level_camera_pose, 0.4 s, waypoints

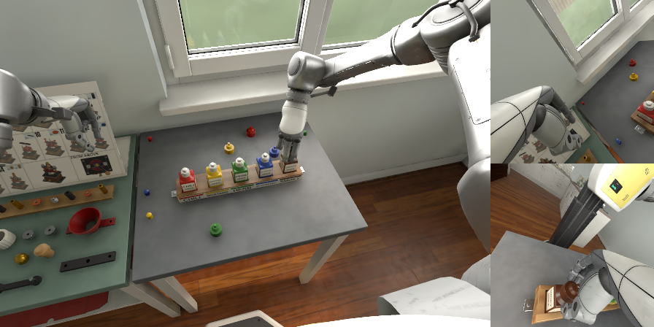R 138 546 486, -1 100 0, -30 0 -95, 42, tips 14 22 134, 26 79 135, 7 80 135, -11 44 71. L -357 407 397, 0 100 0, 2 0 -100, 13, tips 15 -30 134, 16 -71 135, 7 -47 80, -11 -44 71. Base. Head -13 51. Camera 657, 0 78 63, 100 0 0
R535637372499600500470500405042t500500500i500500500m500500500r500500500 L411602349500600500502500400013t500500500i500500500m500500500r500500500 B500500500 E500500

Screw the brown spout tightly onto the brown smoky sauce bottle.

R534636371500600500558500418042i500501500m500501500 Li501501500r500500499
